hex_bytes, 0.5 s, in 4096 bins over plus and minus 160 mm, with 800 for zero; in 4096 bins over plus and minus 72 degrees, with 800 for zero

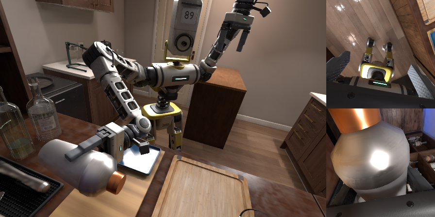R -157 299 230, -55 -1 -84, 4 -100 -1, 77. L 286 64 682, 0 100 0, -88 0 -48, 110. Base. Camera 1465, 5 48 87, 99 -11 0

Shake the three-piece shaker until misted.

7617FF82A8008008006478008008008008008000008058047FF
